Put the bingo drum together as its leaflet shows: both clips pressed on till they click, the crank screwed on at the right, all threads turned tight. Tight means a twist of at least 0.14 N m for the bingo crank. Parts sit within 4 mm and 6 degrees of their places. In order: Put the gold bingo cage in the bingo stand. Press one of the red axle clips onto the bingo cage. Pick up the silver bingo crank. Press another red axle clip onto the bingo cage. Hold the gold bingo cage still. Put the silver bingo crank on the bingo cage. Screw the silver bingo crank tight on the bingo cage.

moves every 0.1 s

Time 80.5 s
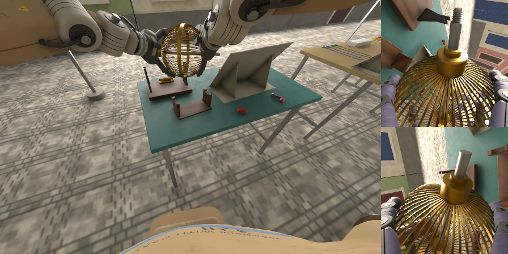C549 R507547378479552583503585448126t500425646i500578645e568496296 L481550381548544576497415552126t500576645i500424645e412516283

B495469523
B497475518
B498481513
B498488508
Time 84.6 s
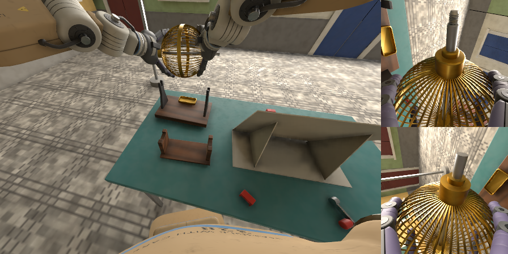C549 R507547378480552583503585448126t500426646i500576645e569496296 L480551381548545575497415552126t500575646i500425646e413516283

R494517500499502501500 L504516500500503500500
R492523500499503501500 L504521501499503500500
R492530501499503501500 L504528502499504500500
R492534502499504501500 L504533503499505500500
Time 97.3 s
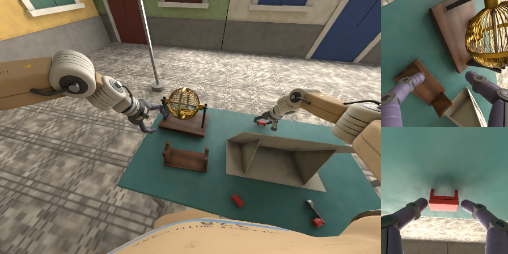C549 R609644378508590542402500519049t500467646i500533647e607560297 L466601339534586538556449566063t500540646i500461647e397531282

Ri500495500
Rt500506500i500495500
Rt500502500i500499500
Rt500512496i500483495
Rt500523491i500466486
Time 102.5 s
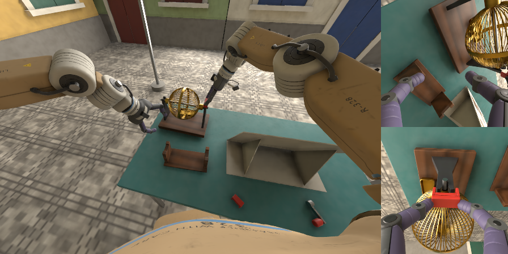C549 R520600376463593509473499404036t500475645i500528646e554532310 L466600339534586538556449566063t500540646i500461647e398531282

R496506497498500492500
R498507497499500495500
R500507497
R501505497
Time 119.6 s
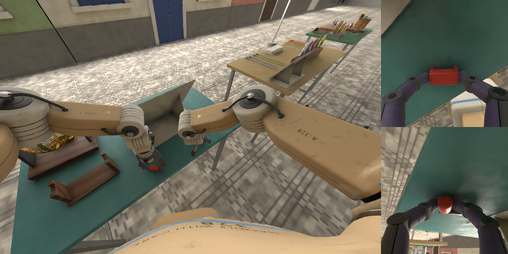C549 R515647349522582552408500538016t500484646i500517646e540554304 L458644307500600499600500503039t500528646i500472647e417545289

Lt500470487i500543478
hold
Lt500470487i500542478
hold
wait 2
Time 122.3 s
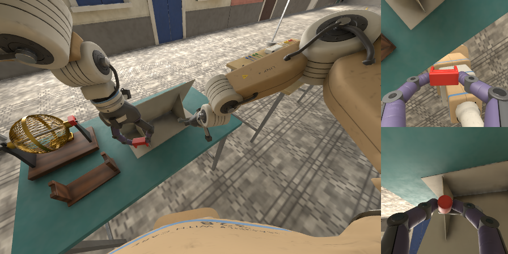C549 R503610347478577560406500465016t500484646i500517646e563523310 L459586304511599501599489509036t500526645i500474646e405505276

B487512492
B482516489
B478521486
B474525483
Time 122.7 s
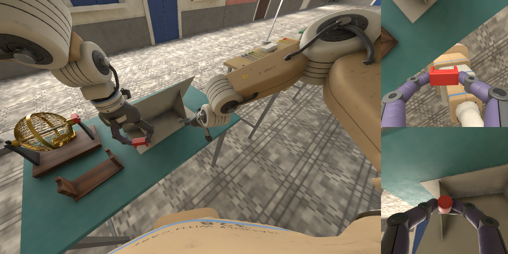C549 R503610347478577560406500465016t500484646i500517646e563523311 L459585304511599501599489509036t500526645i500474646e405505277

B470529481
B466533478
B462537476
B459540474
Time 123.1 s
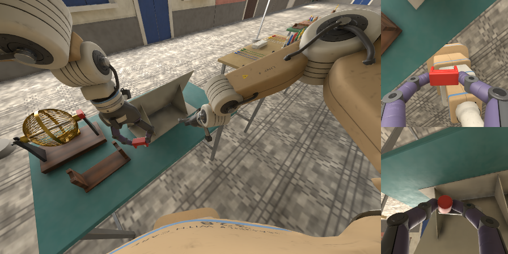C549 R503610347478577560406500465016t500484646i500517646e563523312 L459586304511599501599489509036t500526645i500474646e406505277

B456543472
B454545470
L500499499 B453547469
B451548468
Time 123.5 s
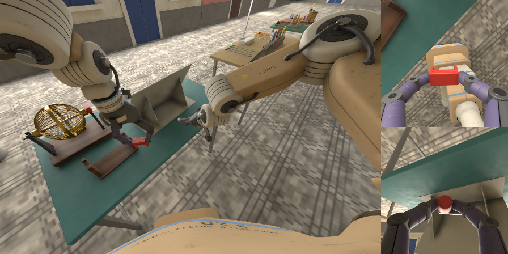C549 R503610347478577560406500465016t500484646i500517646e564523313 L459585304511599501599489509036t500526645i500474646e406505278

B449550467
B447552466
B448551467
B447553466
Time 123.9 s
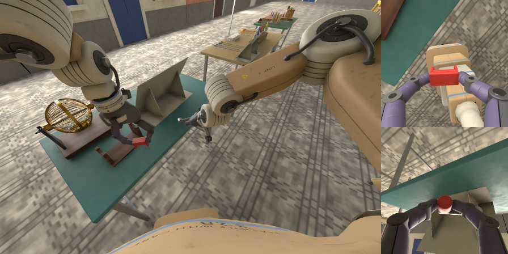C549 R504610348478577560406500465016t500484646i500517646e564523314 L459585305511599501599489509036t500526645i500474646e407505279

B448552466
B447552465
B450550467
B450549468
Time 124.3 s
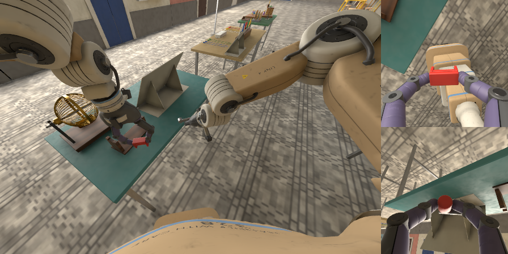C549 R504610348478577560406500465016t500484646i500517646e564524314 L459585305511599501599489509036t500526645i500474646e407505279

B453546470
B455545471
B458542473
B460539474
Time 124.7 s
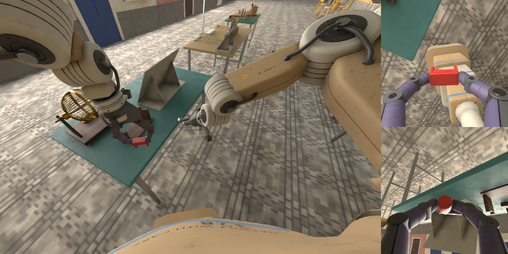C549 R504610348478577560406500465016t500484646i500517646e564524313 L459586305511599501599489509036t500526645i500474646e407505278

B462536476
B467532479
B470529481
B475525483
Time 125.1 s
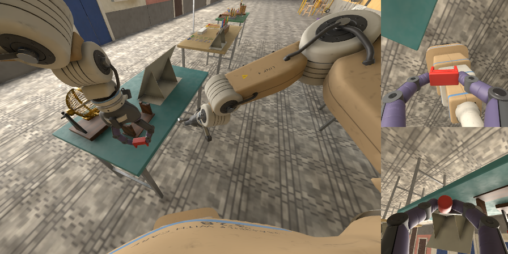C549 R504610348478577560406501465016t500484646i500517646e564524312 L459586305511599501599489509036t500526645i500474646e406505278

B479520486
B483516490
B488512493
B492508495
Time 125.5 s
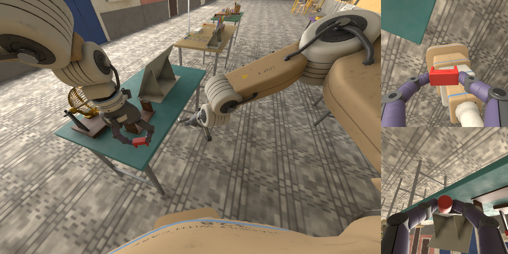C549 R504610348478577560406501465016t500484646i500517646e563524311 L459586305511599501599489509036t500526645i500474646e406505277

hold
B500504498
B502509496
B504516492
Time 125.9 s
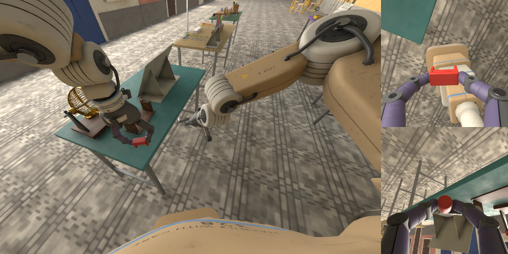C549 R503610348478577560406500465016t500484646i500517646e562524310 L459586305511599501599489509036t500526645i500474646e405505276

B505523489
B506530486
B508536483
B509543480
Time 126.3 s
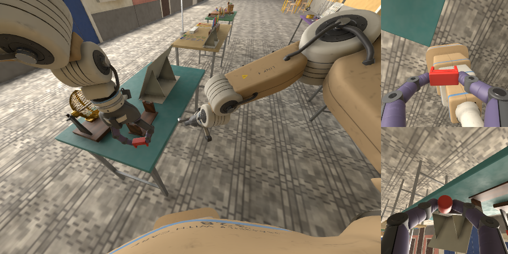C549 R503610348478577560406500465016t500484646i500517646e564524310 L459585305511599501599489509036t500526645i500474646e407505276

B510549477
B511554475
B513558473
B514564471
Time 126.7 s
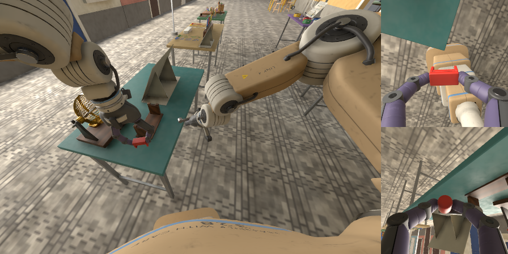C549 R503610348478577560406500465016t500484646i500517646e565524310 L459585305511599501599489509036t500526645i500474646e407505275

B514568469
B515569468
B516572467
B516574466
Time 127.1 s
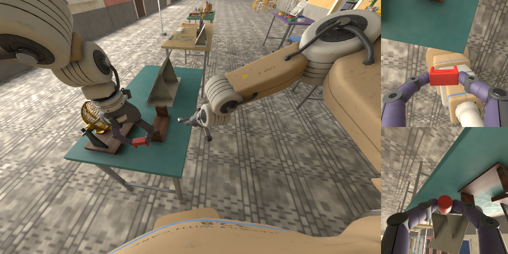C549 R503610348478577560406500465016t500484646i500517646e565524311 L459585305511599501599489509036t500526645i500474646e408505275

B516576465
B516574465
B517576465
B517576465
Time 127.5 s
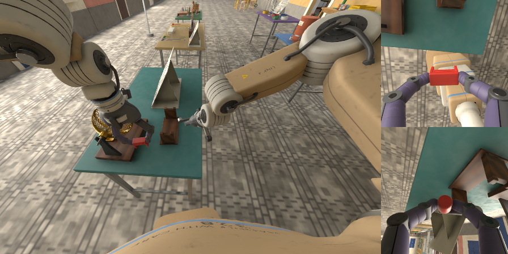C549 R503610348478577560406500465016t500484646i500517646e565524311 L459585305511599501599489509036t500526645i500474646e408505275

B516573466
B515569468
B515568469
B514564471
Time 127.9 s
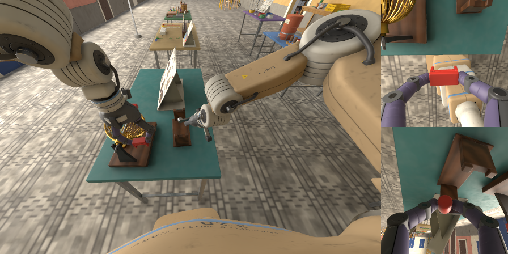C549 R504610348478577560406500465016t500484646i500517646e565524310 L459586305511599501599489509036t500526645i500474646e408505275

B513560472
B511555474
B510549477
B509544480
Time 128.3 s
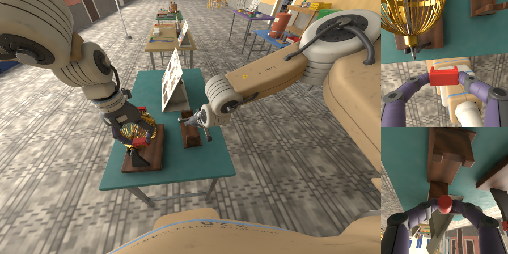C549 R504610347478577560406500465016t500484646i500517646e565523310 L459586304511599501599489509036t500526645i500474646e408505276

B508538483
B506531486
B505525488
B503518491
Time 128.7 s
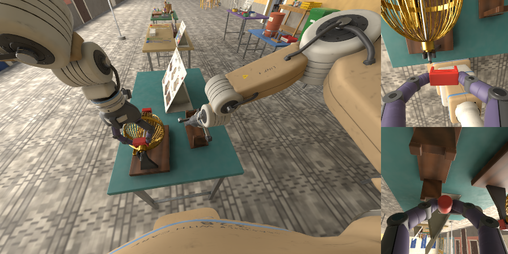C549 R504610347478577560406501465016t500484646i500517646e564523310 L459586304511599501599489509036t500526645i500474646e407505276

B502510495
hold
hold
hold
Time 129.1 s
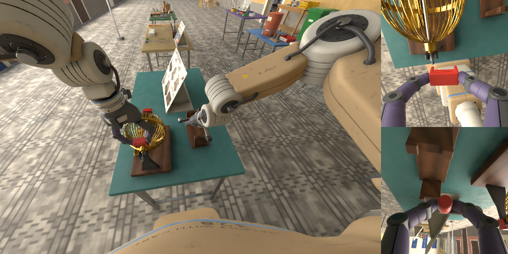C549 R504610347478577560406500465016t500484646i500517646e563523310 L459585304511599501599489509036t500526645i500474646e405505276

hold
hold
hold
hold
L499503499500500501500
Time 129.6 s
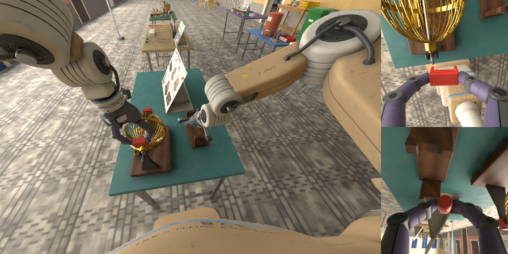C549 R504610347478577560406500465016t500484646i500517646e563523310 L459586304511599501599489509036t500526645i500474646e405505276

L496509500500499502500
L493515501499499504500
L491519502499498505500e509504506
L492521502500498506500e512502505
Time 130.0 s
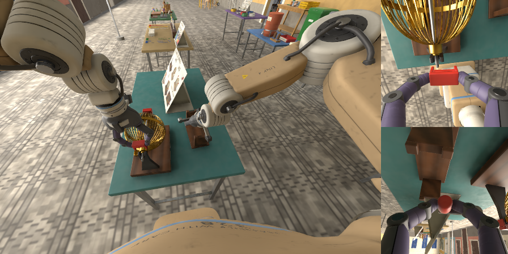C549 R504610347478577560406500465016t500484646i500517646e563524310 L456592305507600500599494511036t500526645i500474646e407507278

L494520501500498505500e512504506
L497515500500499504500
L498510500500499503500
L500505499
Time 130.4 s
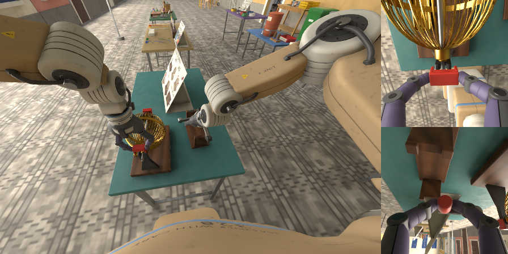C549 R504610347478577560406500465016t500484646i500517646e563523310 L454599306500600499599500513036t500526645i500474646e411508280

hold
hold
hold
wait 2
L499499499
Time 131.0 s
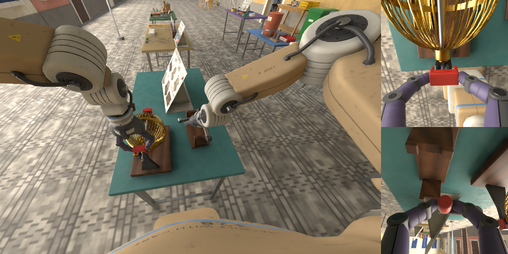C549 R504610347478577560406500465016t500484646i500517646e563523310 L454599306500600500599500513036t500526645i500474646e411509280

hold
hold
hold
L500502498
L500506499
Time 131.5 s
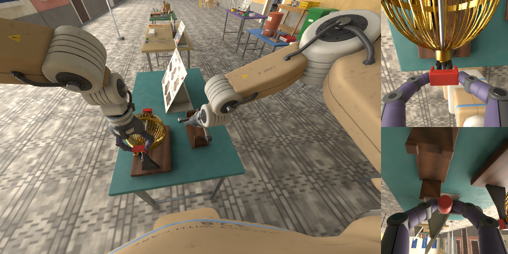C549 R504610347478577560406500465016t500484646i500517646e563523310 L454600306500600500599500513036t500526645i500474646e411509280

L499510499
L500510498
L500509498
L501507498
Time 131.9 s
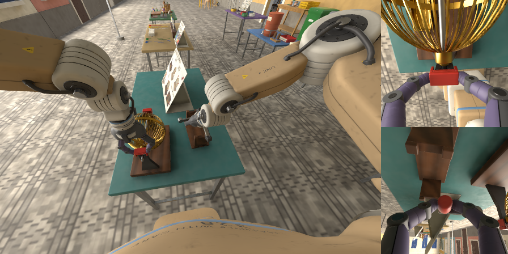C549 R504610347478577560406500465016t500484646i500517646e563523310 L454604306500600499599500513036t500526645i500474646e411512282

L500505498
L500503498
L500501500
L500501501
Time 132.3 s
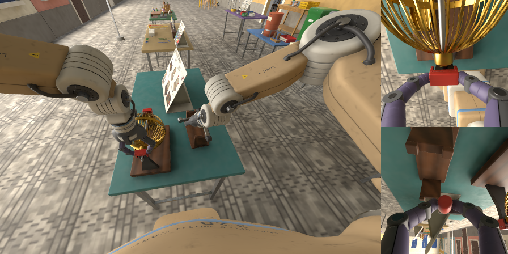C549 R504610347478577560406500465016t500484646i500517646e563523310 L454606306500600500599500513036t500526645i500474646e411513282

L500502501
L500501499
hold
L500499498
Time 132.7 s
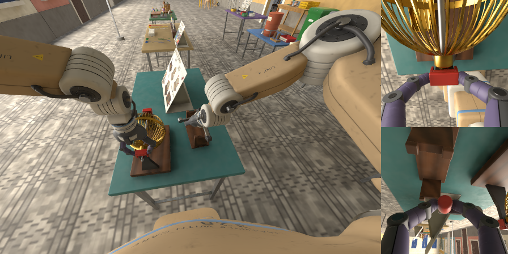C549 R504610347478577560406500465016t500484646i500517646e563523310 L454607306500600500599500513036t500526645i500474646e411514283

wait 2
L500501499
L500504499
L500506498
L500508498
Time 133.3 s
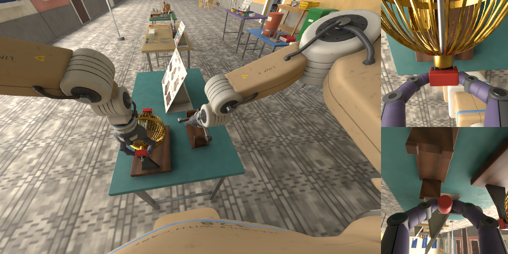C549 R503610348478577560406500465016t500484646i500517646e563524310 L454607307500600500599500513036t500526645i500473646e411514283

L500509499
hold
L499505498
L499502498
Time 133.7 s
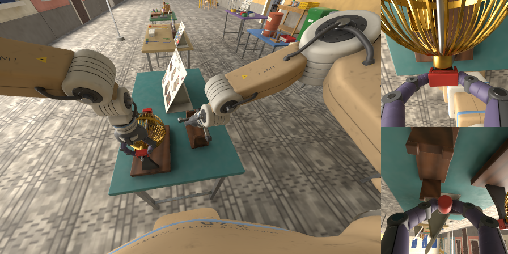C549 R503610348478577560406500465016t500484646i500517646e563524310 L454608307500600500599500513036t500525645i500473645e411514283

L499499498
L499496498
hold
hold
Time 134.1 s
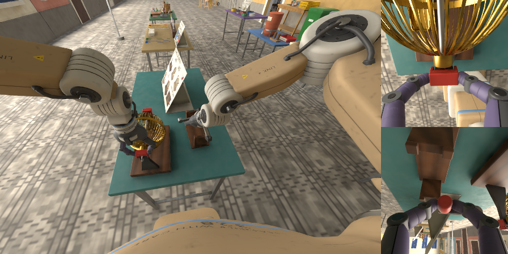C549 R504610347478577560406500465016t500484646i500517646e563523309 L454607306500600499599500513036t500526645i500473645e411514283

Lt500478492i500533487
L500498499t500492498i500512497
L500499499t500501500i500499500
Lt500503500i500497500
Lt500505500i500496500
Lt500513500i500488500
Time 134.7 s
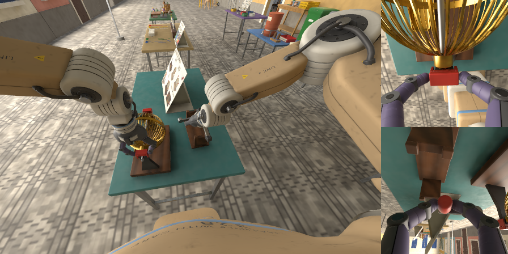C549 R504610347478577560406500465016t500484646i500517646e563523310 L454607306500600500599500513044t500531645i500469646e411514283

Lt500513500
Lt500509501
Lt500502501
R501498499500499500500 L500497498i500499501
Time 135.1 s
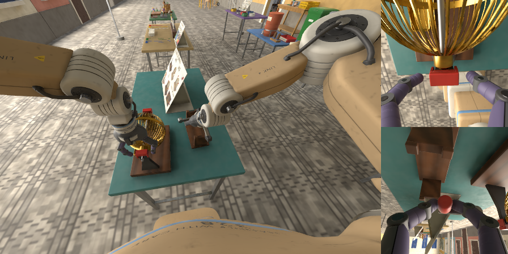C549 R504610347478577560406500465016t500484646i500517646e563523310 L454607306500600500599500513065t500541646i500460646e411514283

R502498499500497499500 L500492498
R504498498500494498500 L500486499
R507499498500489496500 L500479498503499499500
R509499498501485495500 L499474498506497497500
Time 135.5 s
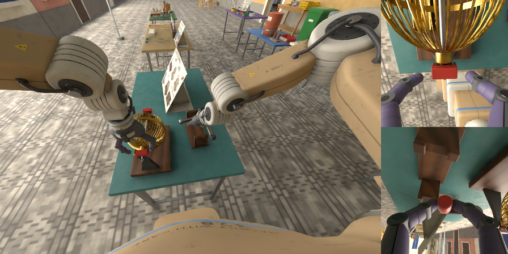C549 R505610347475578558411504455016t500484646i500517646e567523310 L454601306501600502599499514064t500541646i500459647e410511281

R511499498501481494500 L497472497508496494500
R512499497501480493500t500514494i500478490 L495474497508496493500
R511499498502481494500 L495480497507496494500
R509498498502484496500t500517492i500474487 L497487498505497497500
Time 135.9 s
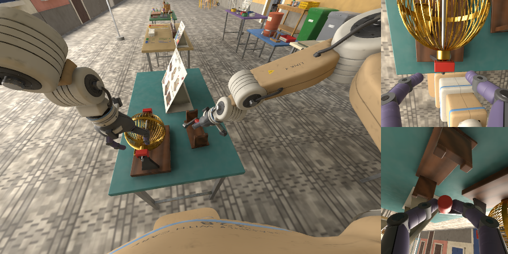C549 R509610347467579552426513433016t500484646i500516646e577522309 L452592306509599513597488519064t500541646i500459647e400506275

R507499498501489497500t500520491i500470485
R504499498500493498500t500518492i500473487e507497498
R502498499500496499500t500513495i500481492 L500499499
R500498499
